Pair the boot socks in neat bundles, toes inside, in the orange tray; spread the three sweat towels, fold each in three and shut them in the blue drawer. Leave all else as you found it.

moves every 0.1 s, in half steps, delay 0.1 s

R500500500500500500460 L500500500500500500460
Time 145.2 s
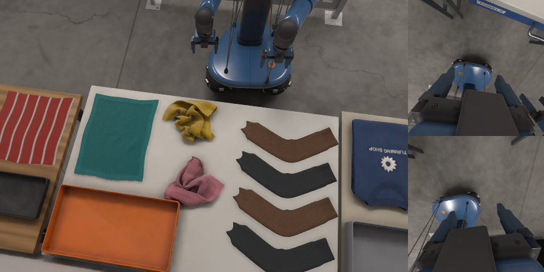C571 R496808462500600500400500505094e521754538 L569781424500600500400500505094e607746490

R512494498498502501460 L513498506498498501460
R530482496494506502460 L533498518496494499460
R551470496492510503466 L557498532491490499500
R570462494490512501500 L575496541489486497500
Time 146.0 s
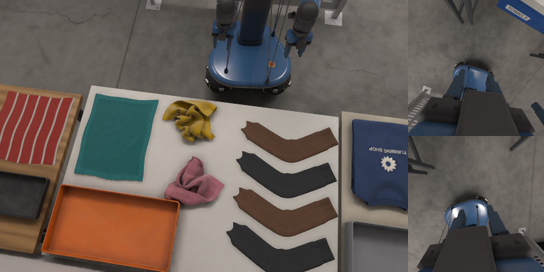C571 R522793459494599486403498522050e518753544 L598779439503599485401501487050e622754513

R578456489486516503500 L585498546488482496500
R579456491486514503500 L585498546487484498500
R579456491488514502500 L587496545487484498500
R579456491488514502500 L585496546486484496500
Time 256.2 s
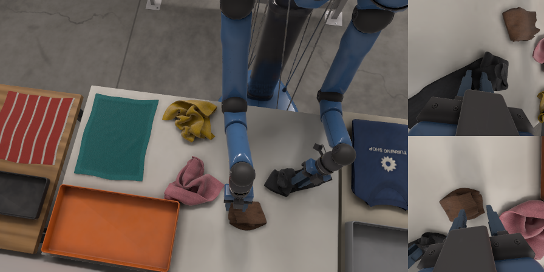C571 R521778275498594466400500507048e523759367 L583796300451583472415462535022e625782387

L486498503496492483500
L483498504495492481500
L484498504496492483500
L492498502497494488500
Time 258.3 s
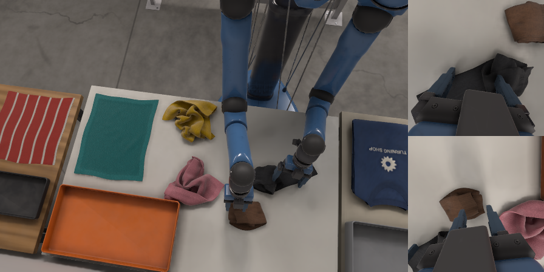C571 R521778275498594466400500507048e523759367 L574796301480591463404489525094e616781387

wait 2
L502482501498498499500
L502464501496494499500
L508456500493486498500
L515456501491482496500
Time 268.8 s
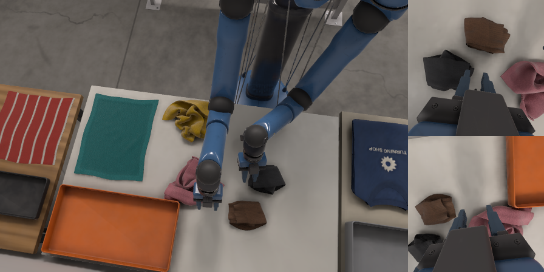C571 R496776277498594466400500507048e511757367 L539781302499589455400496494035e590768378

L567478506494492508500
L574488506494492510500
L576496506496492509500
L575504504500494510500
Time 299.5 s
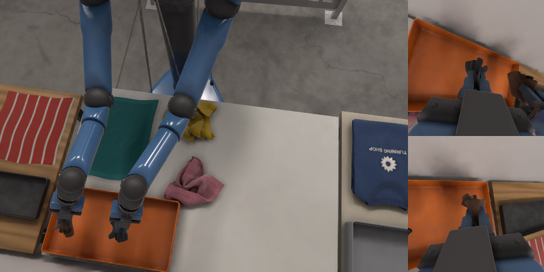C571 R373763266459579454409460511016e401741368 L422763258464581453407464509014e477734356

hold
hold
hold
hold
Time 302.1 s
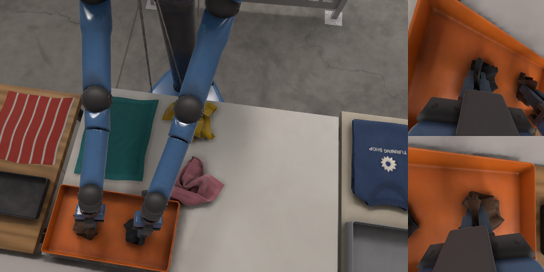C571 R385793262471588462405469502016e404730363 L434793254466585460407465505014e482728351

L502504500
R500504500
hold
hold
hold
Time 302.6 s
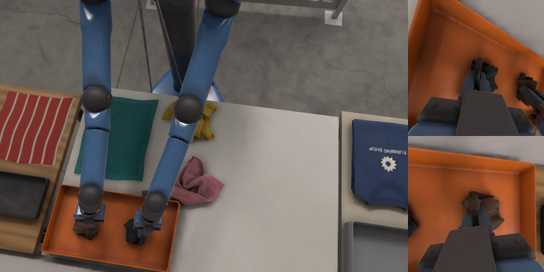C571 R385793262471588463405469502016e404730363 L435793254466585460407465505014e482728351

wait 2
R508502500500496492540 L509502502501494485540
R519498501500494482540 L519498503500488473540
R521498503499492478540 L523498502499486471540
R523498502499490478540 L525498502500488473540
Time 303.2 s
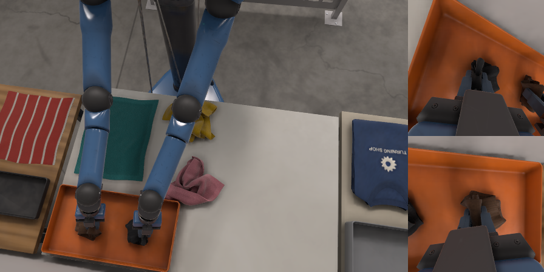C571 R389793262484591461402481497045e402734365 L439793254484589457402481498044e479728352

R523496502500492482540 L524494504500492482540
R521494503499496488500 L522494505499496488527
R515496502 L515498502500498494500
hold
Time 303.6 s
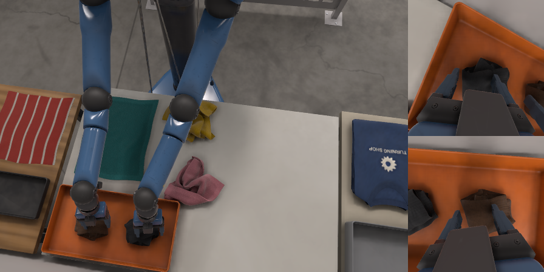C571 R393792263492591460401489495078e401737366 L443792255492590457401489495078e478729353

L502498500
hold
hold
hold
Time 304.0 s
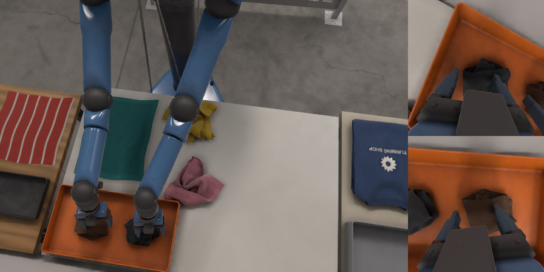C571 R393792263492591460401489495078e401737366 L443792255492590457401489495078e478729353

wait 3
L498500500
hold
hold
L500500500
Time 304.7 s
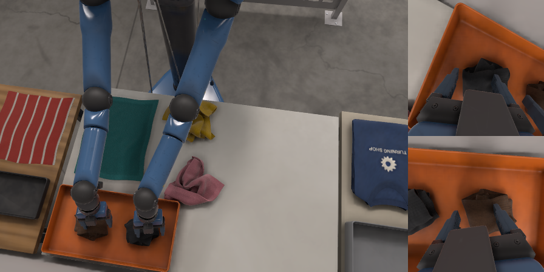C571 R393792263492591460401489495078e401737366 L442792255492590457401489495078e478729353

hold
hold
hold
hold
R502488501502500500500 L502486501
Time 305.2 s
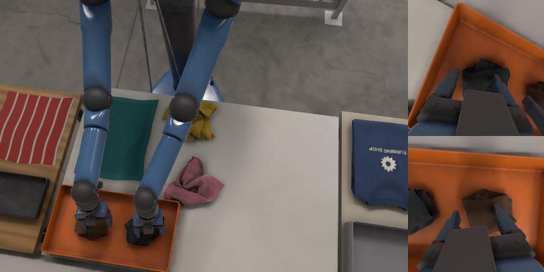C571 R393792263492591460401489495078e401737366 L442792255492590457401489495078e478728353

R505474503502502500500 L503474503502502500500
R507460502501504498500 L505462503
R507456504 L507454502501502498500
R505460503502502500500 L507460504501504498500
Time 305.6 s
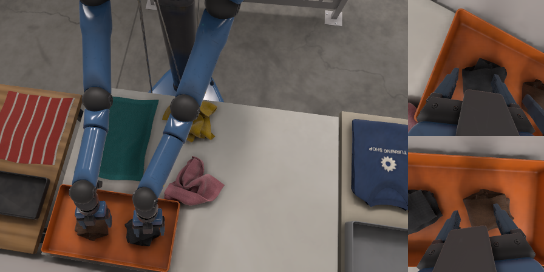C571 R394785263492592461401490496078e402736366 L443786255492590458401489496078e479731353

R503474503502502500500 L503472503
R502486501 L500488502
hold
L500500500
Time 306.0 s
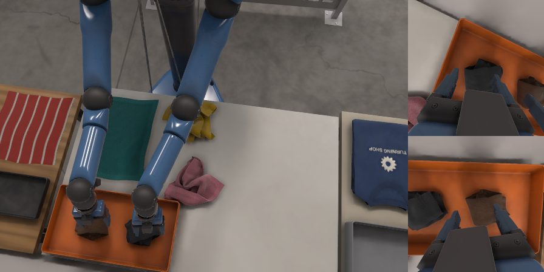C571 R395781264492592462401490497078e402735365 L444781256492591459401490497078e479731354

hold
R500498500
R500492500e500492500 L500492500e500490498
R500480500e500480500 L500480500e500478498
R500468500e500468500 L500468502e500468500
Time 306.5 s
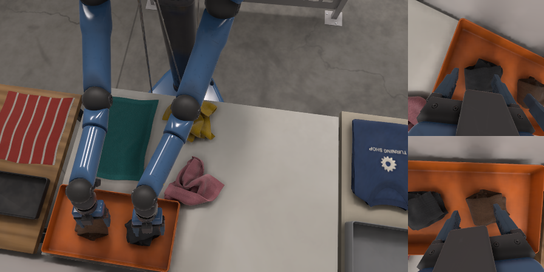C571 R395779263492592462401490497078e402733365 L444779255492591459401490497078e479729353

R500458502e500460500 L500458502e500460500
R500448502e500456500 L500448502e500456500
R500446502e500456500 L500446502e500456500
R500450500e500456500 L500450502e500456500
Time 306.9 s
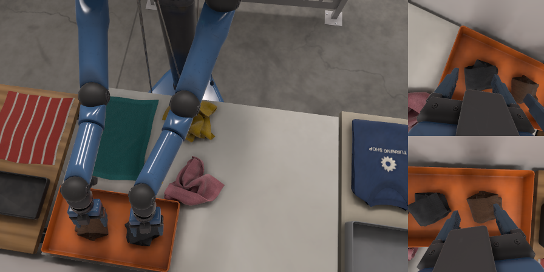C571 R395768264492592462401490497078e402723365 L444768256492591459401490497078e479719353

R500458500e500458500 L500458500e500456500
R500460500e500460500 L500460500e500456498
R500458500e500460500 L500456500e500458500
R500456502e500460500 L500456502e500460500
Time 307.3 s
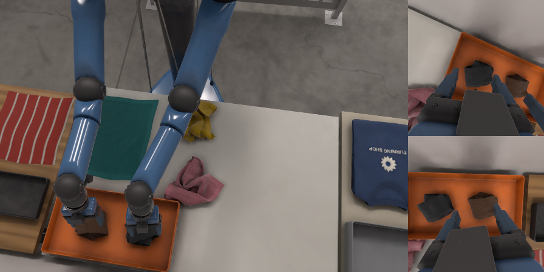C571 R395760263492592462401490497078e402714365 L444759256492591459401490497078e479710353

R500456502e500458500 L500458502e500458500
R500460500e500456500 L500460502e500456500
R500458500e500456500 L500458500e500456498
R500456500e500458500 L500458500e500456498
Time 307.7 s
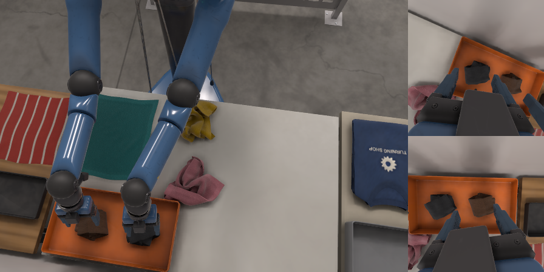C571 R395749263492592462401490497078e402704365 L444749256492591459401490497078e479700353

R500464500e500460500 L500462500e500458500
R500476502e500466502 L500474502e500464500
R500488502
hold
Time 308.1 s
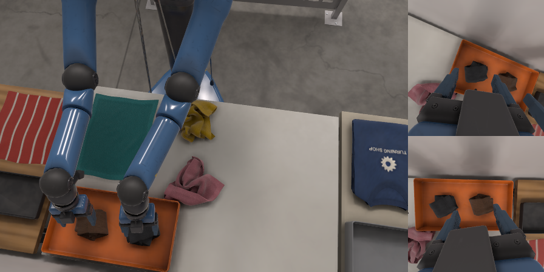C571 R395743264492592462401490497078e402697365 L444743256492591459401490497078e479693354

L500500500
hold
hold
R504504516502502500462 L514502513502502500462
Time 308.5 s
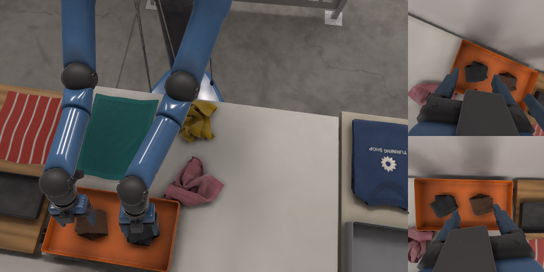C571 R395743263492592462401490497078e402697365 L444743256492591459401490497078e479694354

R508510533503504497500 L530508528505504497500
R512516549505506497500 L546516542507506496500
R514518556507508496500 L556518550507508496500
R515522560507508496500 L561522555509508496500
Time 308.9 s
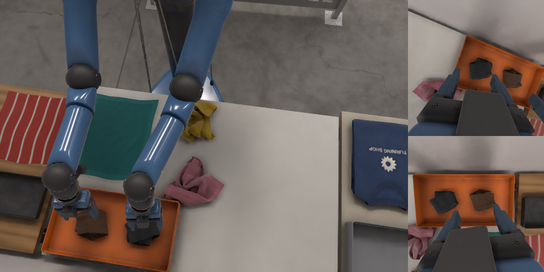C571 R396746271492594465400492500063e403708371 L451746262493593463400492501058e485707359

R515522560507508494500 L559522553509508496500
R515522560509508494500 L559522553509508494500
R513522561509508496500 L559522553509508494500
R513522563507510496500 L561522553511508495500
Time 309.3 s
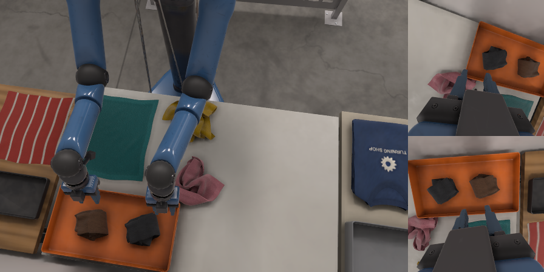C571 R400752286494596472400496507040e404719379 L466752276494595470400496507040e492719367

R515522562507510496500 L559522553511508495500
R515520560509508496500 L559522553509508496500
R514520556507508496500 L556520552509508494500
R512516547505506497500 L545516540507506494500
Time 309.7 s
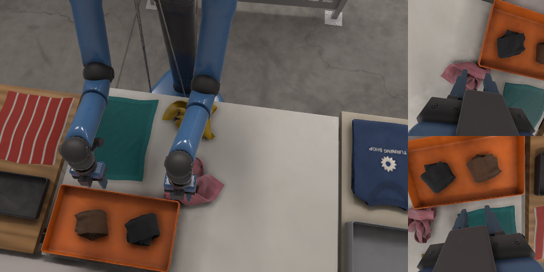C571 R403756298495597477401499513040e405727388 L478756286495597476401498513040e498728374

R506512533505504497500 L530510528505504497500
R502506516 L516506515
hold
hold
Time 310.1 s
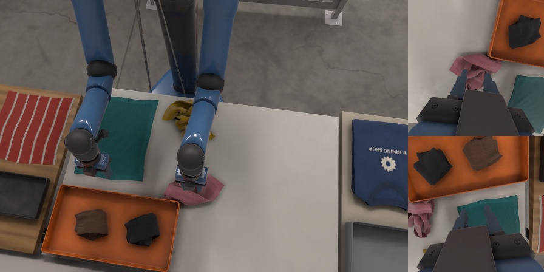C571 R404758304497598479401500516040e406730391 L483758292497598479401500515040e500730377

L500498498
hold
hold
L500498502
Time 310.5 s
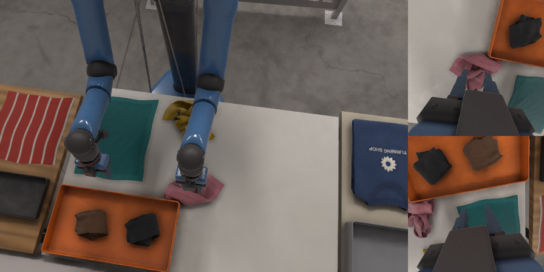C571 R404758304497598480401500516040e406729391 L483758291497598479401500515040e500730376

hold
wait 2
B500502500
B499507500
B499514500
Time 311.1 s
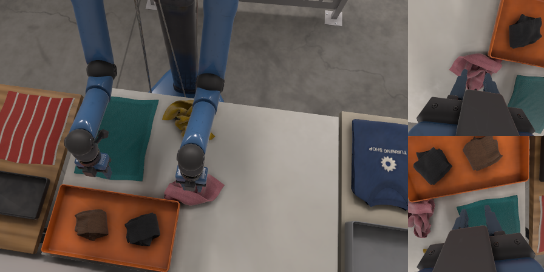C571 R405758304497598480401500516040e407729391 L484758291497598479401500515040e501730376

B498522499
B497530499
B496537500
B496543500
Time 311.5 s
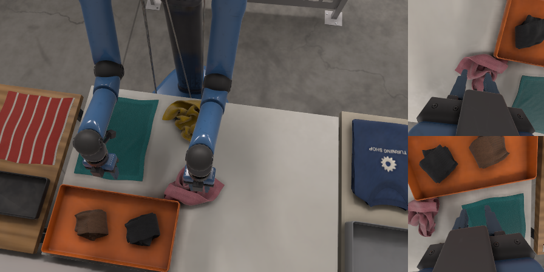C571 R415758304497598480401500516040e419729390 L494758291497598479401501516040e514730376

B496547500
B496551499
B495553499
B495556499
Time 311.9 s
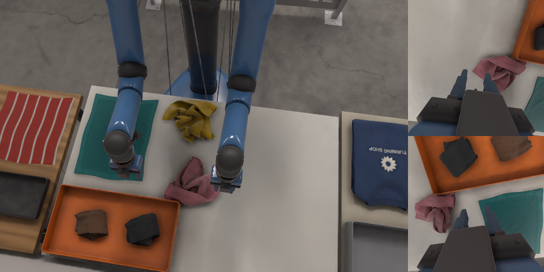C571 R440758302497598480401500516040e442729389 L519758289497598479401500516040e536730374

B495558500
B495558499
B494557499
B495555500
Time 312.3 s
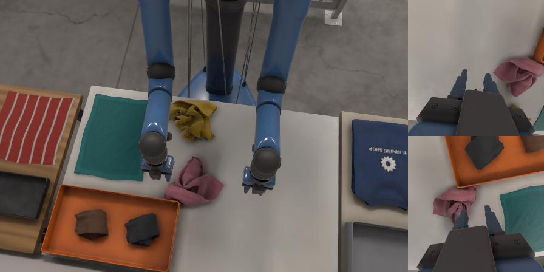C571 R466758301496598480401500516040e468729387 L545758287497598479401500516040e562730372

L498498500 B495553500
B496549499
B496545499
B496540500
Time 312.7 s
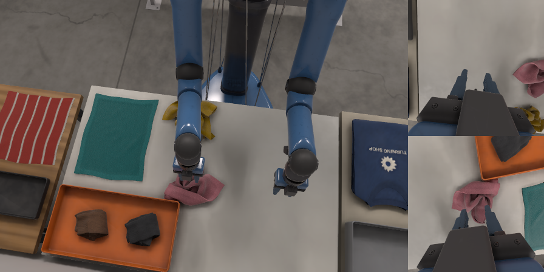C571 R486758299496598480401500517040e490729386 L565758286497598479401500516040e584730370

B497533500
B498526500
B498519500
B498512500
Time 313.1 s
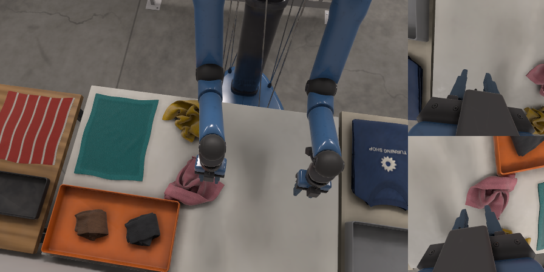C571 R501758298496598480401500516040e502729385 L580758285497598479401500516040e597730370

hold
hold
hold
hold
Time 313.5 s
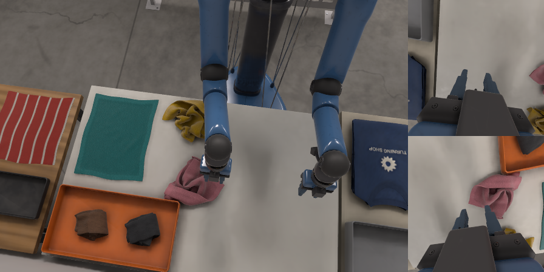C571 R502758298496598480401500517040e503729385 L581758285497598479401500516040e598730370

hold
hold
R490500502500502500500 L483502506500498500500
R472500505500504500500 L458504513500496500500
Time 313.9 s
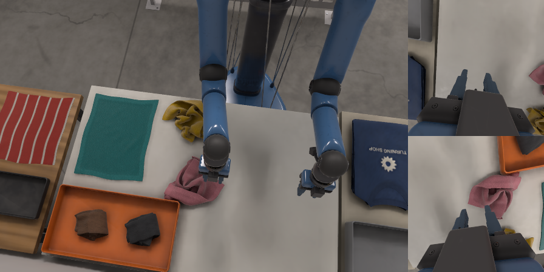C571 R501758298496598480401500517040e503729385 L580758285497598479401500516040e597730370

R456504507500506500500 L433508519500494500500
R448508507500508500500 L419514523500492500500
R448512505500510500500 L415518524500492500500
R450512505500510500500 L417520523500492500500
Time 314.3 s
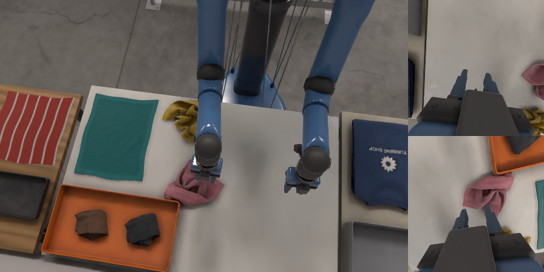C571 R490760300495598480403500523040e499730386 L563761290498598479401500510040e590730373

R452514506500510500500 L421522520500492500500
R452516504498510500500 L420526518500492502500
R452520504498510500500 L420528516499492502500
R452522504500510500500 L418530517500492500500
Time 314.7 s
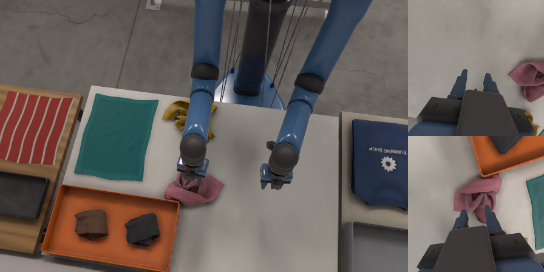C571 R481763300494598480404500529040e495731388 L547766294499598479400500504040e582729374

R452524504499510496500 L420532516500492500500
R455526503496510493500 L421534514498494500500
R457532501496510491500 L423540514500494502500
R457538501496512491500 L424542511500492502500
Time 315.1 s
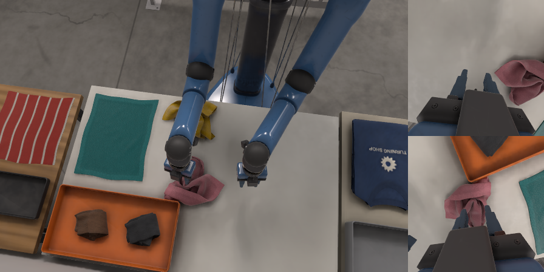C571 R469770301497598478407506538040e490731389 L527775297501598479400500498040e573724374

R459542500496512491500 L428546510500492500500
R463542499496510491500 L433546511500492500500
R471534499496508493500 L447538510
R480524501497506497500 L465526507499496502500
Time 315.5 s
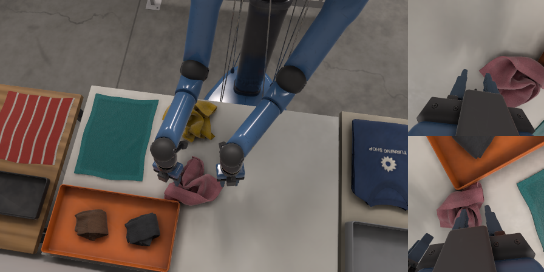C571 R461778301501597476411512544040e486731390 L513784299502598480400501492040e563715371

R492510500 L485512504
L496502501
hold
hold
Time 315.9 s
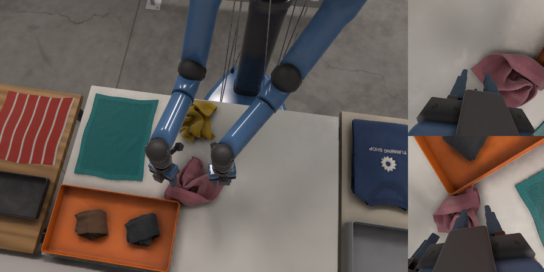C571 R459781301502597475412514546040e485731391 L510787300502598479400500491040e561713370

R497506497501500498497 L497504497496502499496
R494512493502500493500 L494510491489504499500
R493516487504500491500 L491516488481506499500
R494520485506498490500 L488522486477508498500
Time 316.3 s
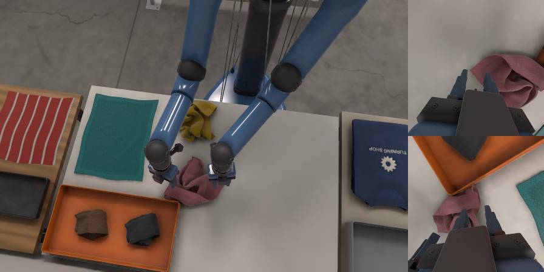C571 R459783300505597476413516546040e483729388 L509788298502596473400500493036e561714372

R497526488508498490500 L488522486475508498500
R499528494505500488500 L489522488475506500500
R500528498502500493500 L492524494484504500500
R502528500 L495522495490502501500
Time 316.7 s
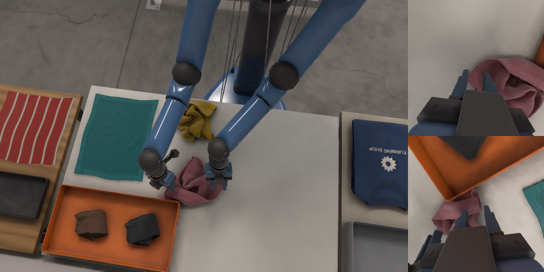C571 R458789297513597481414521546037e480723382 L507794296501590457400500498036e560716375

R504522499 L497514497
R504516499 L500510500498500500500
L500504498
L500502500
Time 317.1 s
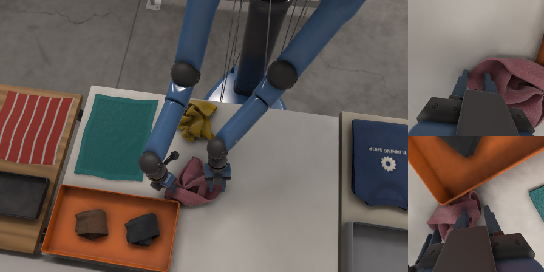C571 R459793297513597481414521546037e480722382 L506797295500589454400500499036e558713374

hold
hold
hold
hold
R504500499497500497494 L500502500500500498494
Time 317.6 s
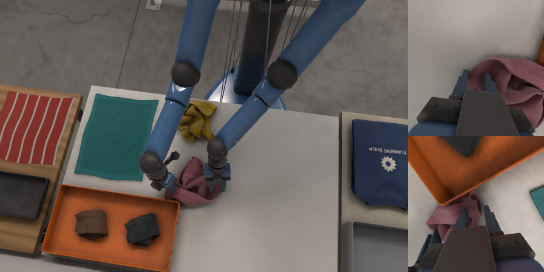C571 R459793297514597481414521546037e480723382 L506797295501589453400500499036e558713374

R505502497496498491500
R505502497495498489500 L500502500500500500500
R505500497493500489500
R508504498493500489494 L502502501500500500494
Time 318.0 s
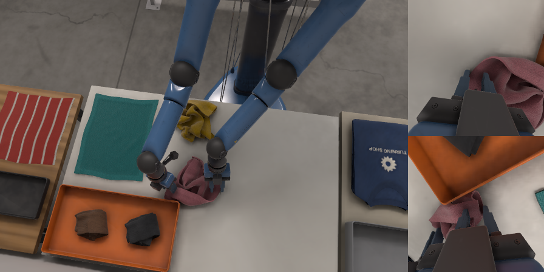C571 R460794297520595477415529544031e478723382 L505797295501588453400500499030e557712373

R507502496495498489500
R503500497497498495494 L502502501500500500494
hold
R502500500500500500494 L502502500500500500494
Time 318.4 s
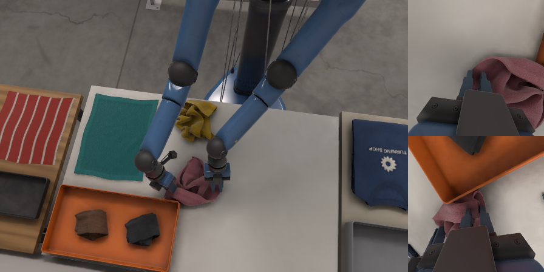C571 R461794296525594475416534542014e477723383 L506797295500588453400500499013e558713374

hold
R500500500500500500495 L502502500502498500496
hold
R500500500500500500497 L502502501500500500497
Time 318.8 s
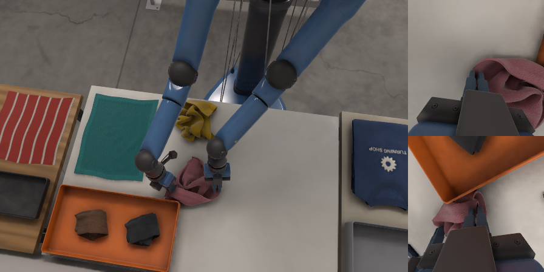C571 R461794296525594475416534542003e477722383 L506797295501588453400500498004e557712373

hold
R500500500500500500497
R500500500
L500502500500500500497
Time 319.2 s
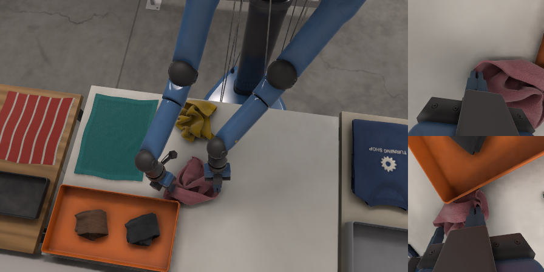C571 R461794296525593475416534542003e477722383 L506797295500588453400500499004e558713374

R500500500500500500504
R498502500
L502502500502500500504
hold
hold
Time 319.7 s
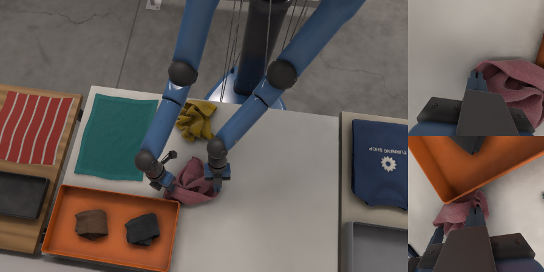C571 R461794296525593475416534542003e477722383 L506797295500589454400500499004e558713373

hold
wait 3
R502478500499498502490 L504480501500500500490
R504454501496496509500 L509456502
R509432502491496515500 L515432502502500500500
